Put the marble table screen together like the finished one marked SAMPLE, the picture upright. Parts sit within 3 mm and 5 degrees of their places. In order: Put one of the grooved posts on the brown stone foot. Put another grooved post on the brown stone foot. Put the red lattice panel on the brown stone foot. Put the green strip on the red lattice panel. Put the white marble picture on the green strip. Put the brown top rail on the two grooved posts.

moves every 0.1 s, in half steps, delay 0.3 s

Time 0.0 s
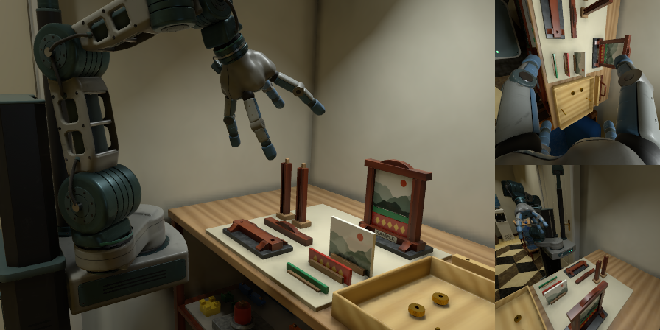C513 R512526453549582530586460468161t500407658i593500658m500593658r407500658e421494438

hold
R500494500
R500480500e502482500
R500464500e500464500
R500454500e500454500
R500454500e502456498
R500462500e498458500
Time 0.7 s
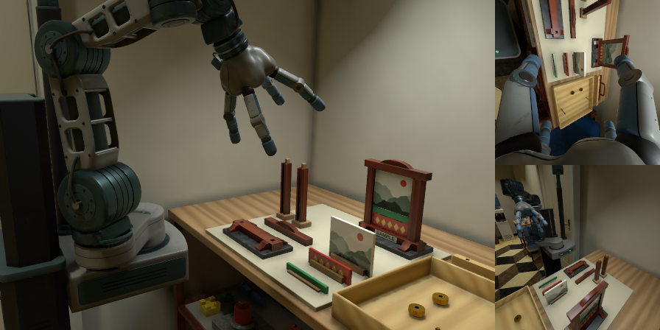C513 R512522453549582530586460468161t500407658i593500658m500593658r407500658e421490437

R500476500e494470504
hold
hold
hold
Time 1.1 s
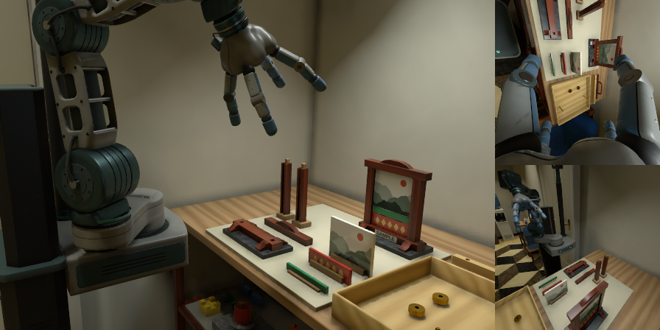C513 R512515453549582530586460468161t500407658i593500658m500593658r407500658e421483437

hold
hold
Ri502500499r498500499
Ri510500495r490500495
Ri519500490r481500490
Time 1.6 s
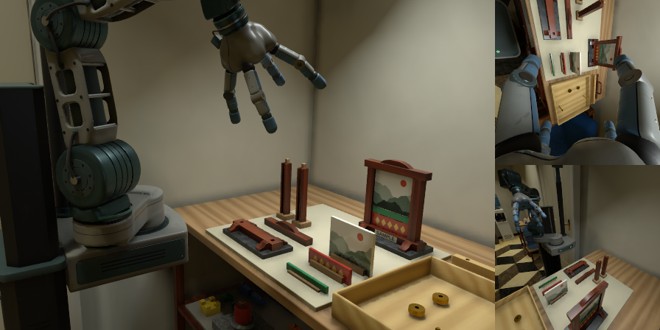C513 R512514453549582530586460468161t500407658i593500658m500593658r407500658e421481438

Ri518500490r482500490
Ri519500487r481500487
Ri515500488r485500488
Rr490500492
Ri505500496
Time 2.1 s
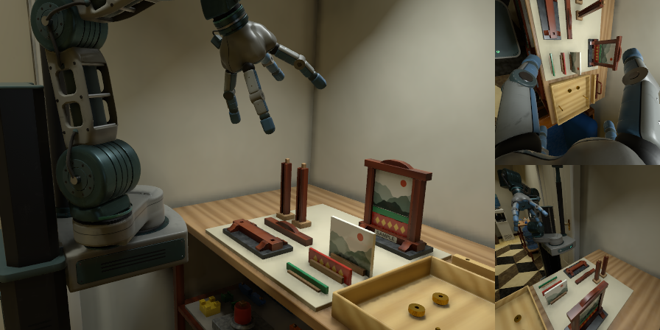C513 R512514453549582530586460468161t500407658i611500649m500593658r389500649e421481438

Rr497500498
R506500506500498500500t500512500i501500499m500488500
R513502519500492498500
R528506540500484498500t500511499m500489499
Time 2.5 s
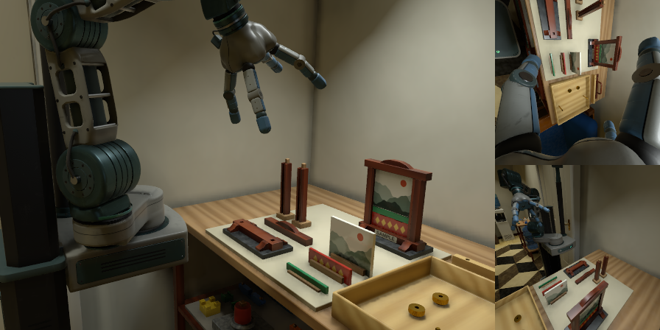C513 R512514453549582530586460468161t500407658i623500639m500593658r377500639e421481438

R542510563502476496500t500510499m500490499
R554516579502468494500t500511500m500489500
R555520589500466492500t500513500m500488500
R551522593498464492500t500513500m500488500
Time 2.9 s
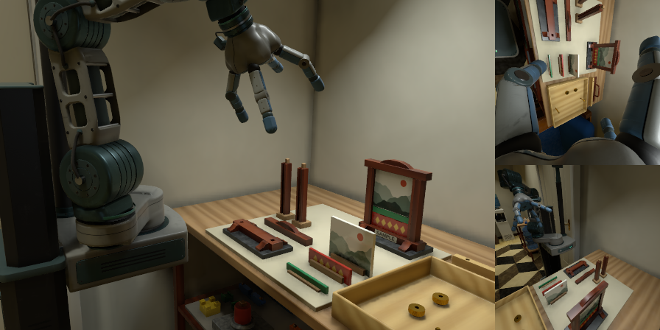C513 R516515459547581534588459475142t500420657i624500638m500581658r376500638e426481436

R546526597496464492500t500512500m500488500
R540532599495466490500t500512500m500488500
R532536600493466490500t500512500m500488500
R524540598489464487500t500512500m500488500
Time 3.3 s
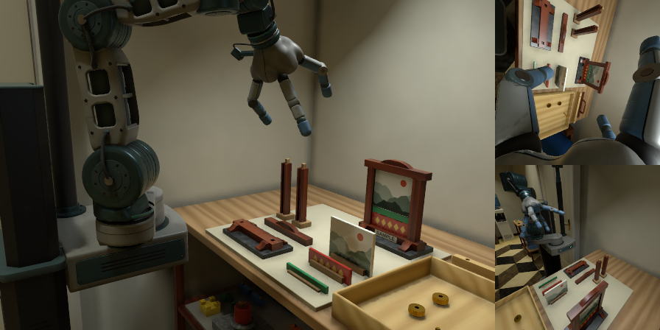C513 R526519475542580544590456495116t500434657i624500638m500569658r376500638e435481435

R520546597487464487500t500512500m500488500
R514550597487464485500t500512500m500488500
R506554597485464483500t500512500m500488500
R499558592481462481500t500512500m500488500
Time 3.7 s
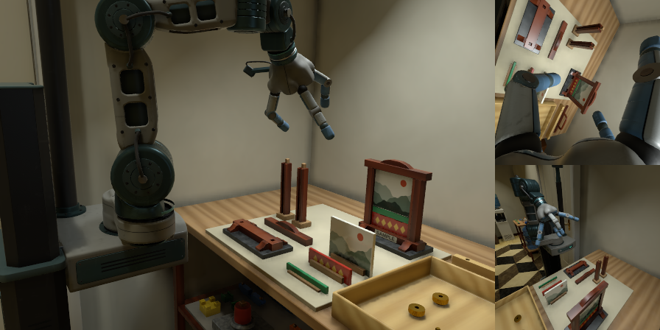C513 R533528499534580549583450524084t500451657i624500638m500553658r376500638e450481438

R493564590479460479500t500505500m500487500
R489566588477460477500t500504500m500494500
R483568583473458474500t500502500m500494500
R480568577472456472500t500506498i500500501m500493497r501500501
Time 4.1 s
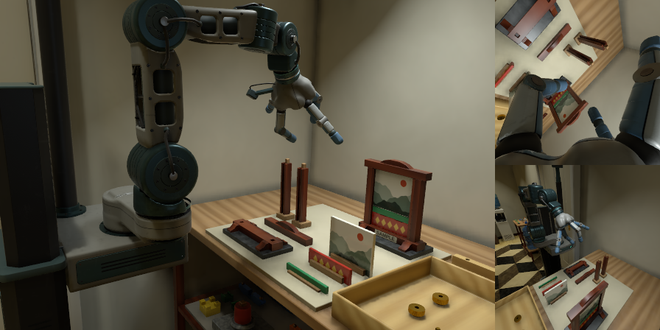C513 R534539519530582548566446551054t500466658i624500638m500539658r376500638e460481444

R476566571472456470500t500501500m500498500r501500500e527510554
R474560563472456470500r500500499
R471556554472456468500r499500499
R475552553474456466500
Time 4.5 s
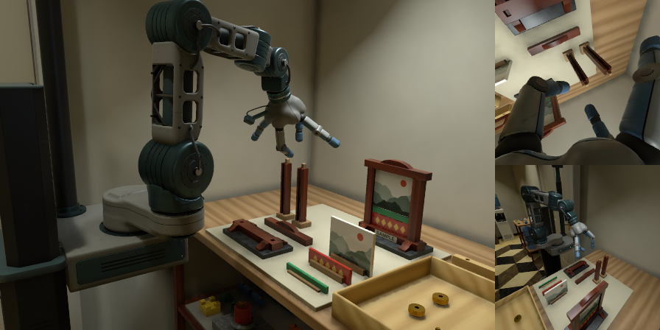C513 R531552534531585543540448575044t500469657i624500638m500532657r376500638e467481451

R475546549474456466500
R473538543474458466500i500500499
R473532543474458464500
R476528541474460464500
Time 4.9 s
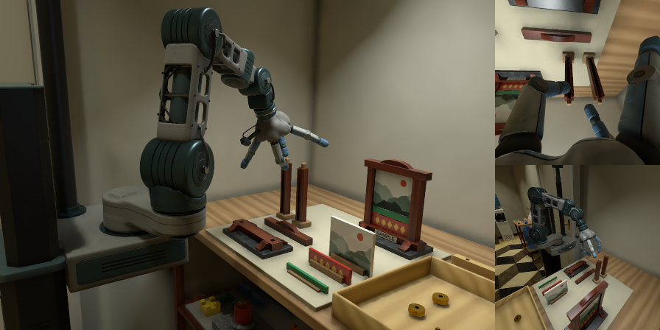C513 R526564546538585536501460592044t500469657i624500639m500532658r376500637e471483463

R476522537476460467500
R480518529482466471500
R487512519487478479500
R493506510493488490500
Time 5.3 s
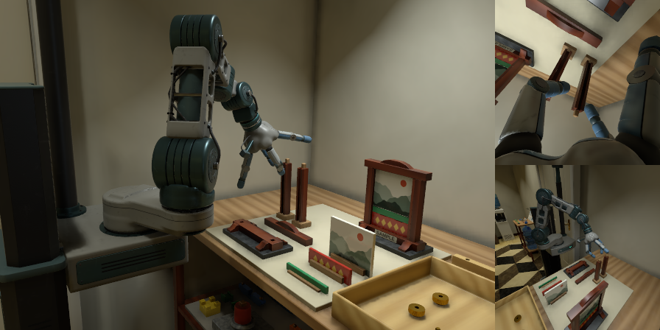C513 R521572556549580533461486591044t500469657i624500638m500532658r375500638e471485477

R498502504
hold
R500500500
hold
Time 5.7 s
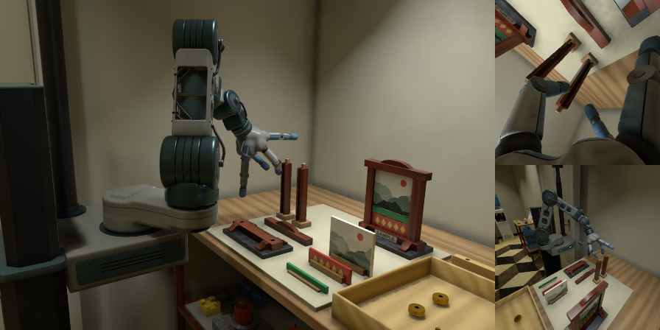C513 R518574560554577535446500584045t500469657i624500638m500532658r375500638e471486481

R506504502
R514510507
R525520513
R539530522
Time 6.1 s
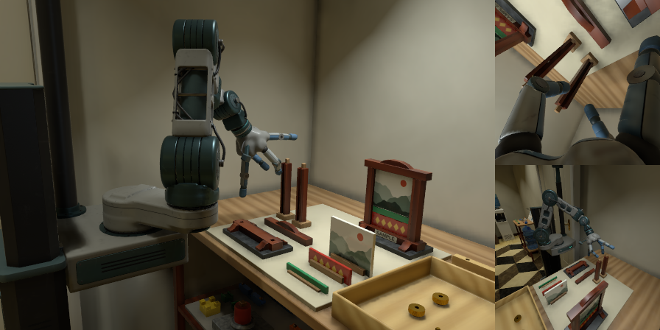C513 R518574560554577535446500584045t500469657i624500638m500532658r375500638e471486481

R545534527500500498500
R539530524
R527520518
R516510509
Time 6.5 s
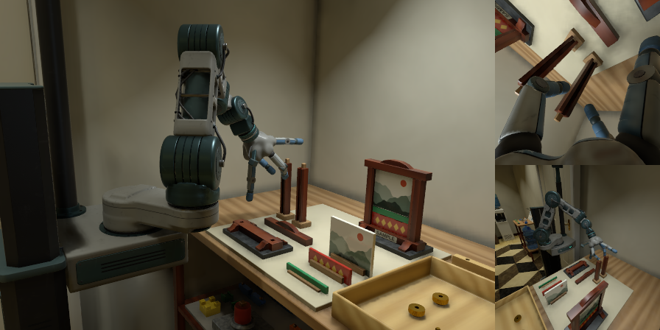C513 R525579563554577534447500585045t500469657i624500638m500532658r375500638e473488485

R508504504
hold
R500500500
hold
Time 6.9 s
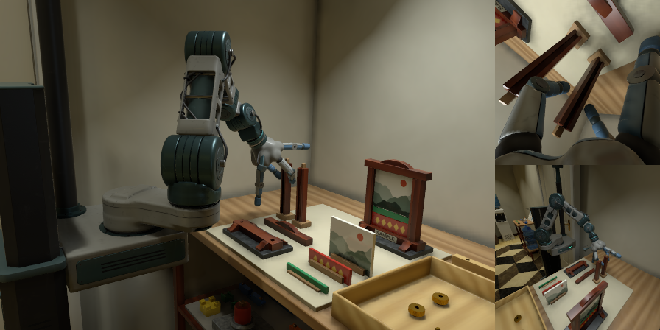C513 R530583567555576534447500585045t500469657i624500638m500532658r375500638e476491492

hold
Rt500512500m500488500
hold
Rt500513500m500487500
Rt500503499m500494498r501500501
Rt500510495i498500502m500483492r505500504
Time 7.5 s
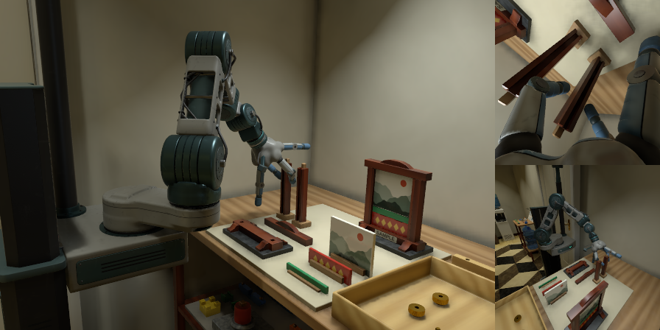C513 R530583567555576534447500585034t500474658i624500638m500527658r375500638e476491492

Rt500519489i495500505m500471482r507500506
Rt500523486i493500506m500466477r507500506
Ri493500506r507500505
R500494500t500522487i493500506m500466477r507500505
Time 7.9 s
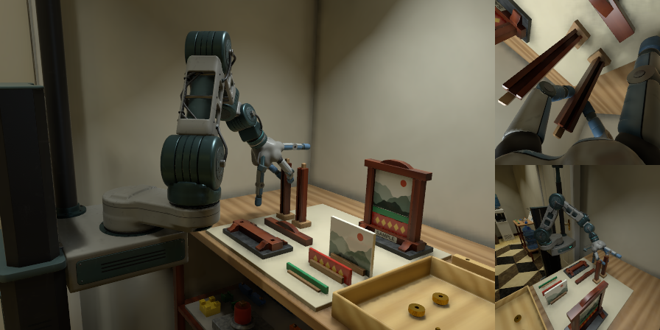C513 R530583567555576534447500585020t500481657i624500639m500520657r377500639e476491492

R500486500i493500505r507500505
R498472500i494500504r507500505
R498456498500498500500i495500503r507500505e492494473
R494452494500492500500i494500504r507500504e490488459
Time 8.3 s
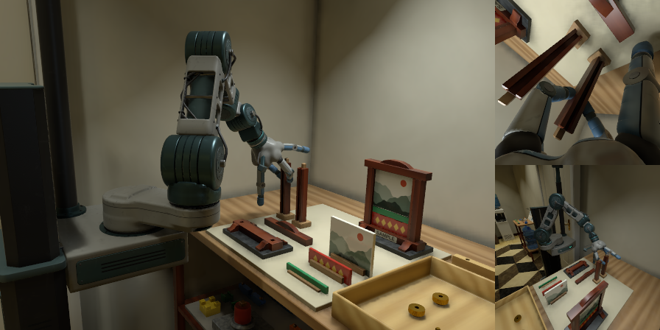C513 R530583567555576534447500585017t500483656i616500645m500519657r386500646e476491491

R487458483500480500500i493500504r507500504
R477474475500468500500i494500504r506500503
R472486466500458500500i496500502r506500503
R466494462500452500500
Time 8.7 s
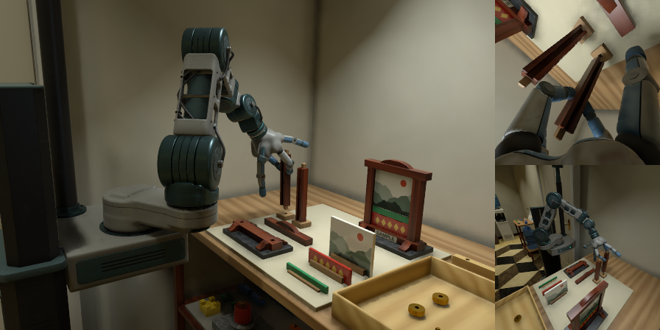C513 R529574566553576537443500582017t500483656i608500651m500519657r395500652e475487483

R464496460500448502500
R464496460500448502500i498500501r502500501
R464496460500448502500i497500501r502500501
R464498462500448500500
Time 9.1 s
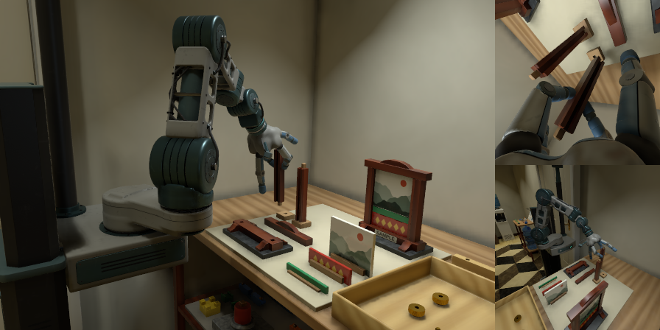C513 R523571560542576549423501564017t500483656i603500654m500519657r400500655e473484472

R464498462500448500500i497500501
R466498462502448502500
R466496462502448502500
R466496462500448502500
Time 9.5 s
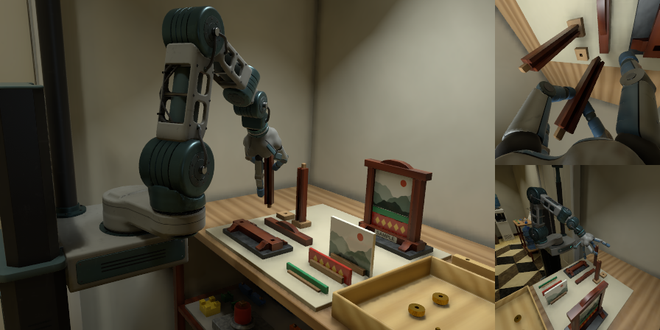C513 R515571552521576561405501531017t500483656i600500655m500519657r402500656e472482460

R466496462500448502500
R466498464500448502500
R466498464500448500500
R468502466500452500500
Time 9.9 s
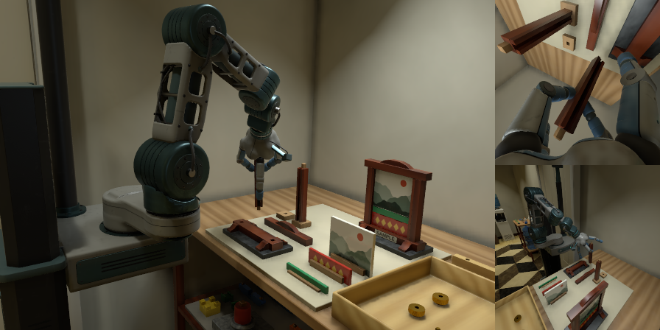C513 R507570544497576565400501494017t500483656i598500655m500519657r403500656e473483455

R474508472500460502500
R483514481498472502500
R490514491498486502500
R496510498500494500500
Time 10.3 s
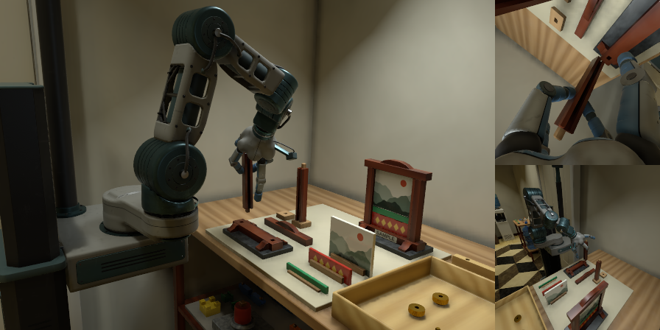C513 R498570536472576559410501456017t500483656i598500655m500519657r403500656e479484456

hold
hold
R500500500
hold
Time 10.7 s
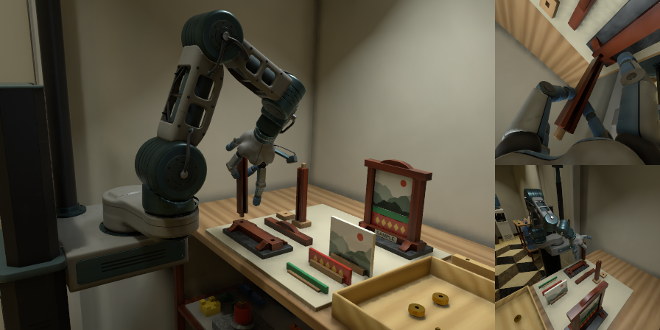C513 R496572534466576555416501446017t500483656i598500655m500519657r403500656e481485457

R500502500
R502506502498500502500
R502510502498498502500
R502510502498498502500
R502510502498498502500
R500510500
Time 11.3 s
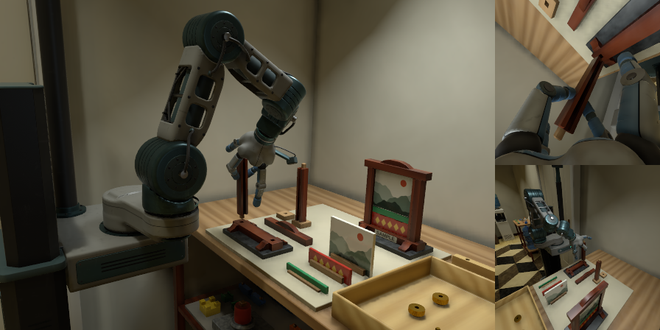C513 R496573534465576555415500447017t500483656i598500655m500519657r403500656e482485458

R500512500
R500510500
R500510500
R500512500t500521488i499500501m500465476
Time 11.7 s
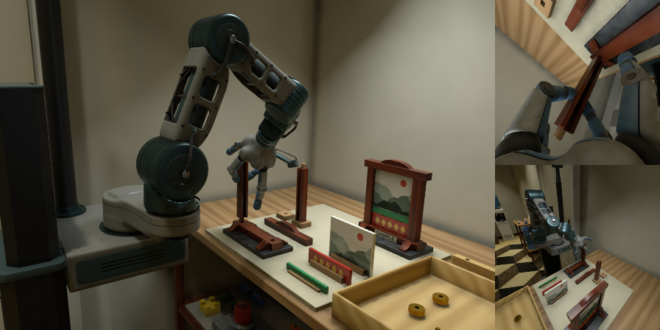C513 R496575535463576553416498445017t500483656i598500655m500519657r403500656e484486459

R500512500
R500510500
R500508500
hold
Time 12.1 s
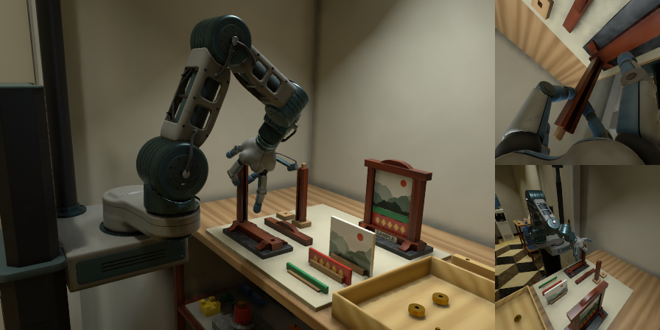C513 R496578535463576553416498445017t500482656i598500656m500519657r403500656e485487460

hold
R500504500t500511495m500481490
Rt500501500m500500501
Rt500498500m500502500
R500502500t500496500m500504500
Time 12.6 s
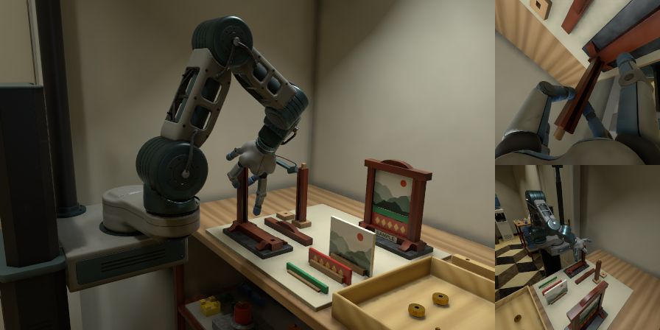C513 R496579535464576553416498445019t500482657i597500656m500520657r403500656e486487460

R502494496t500489500i508500496m500510499r492500496
R509482488498502498500t500487500i515500491m500511499r485500491
R517466477496506494500t500491501i519500488m500508500r485500491
R524456467493510490500i517500488r486500490
R532460466489522487500t500500501i513500490r489500492
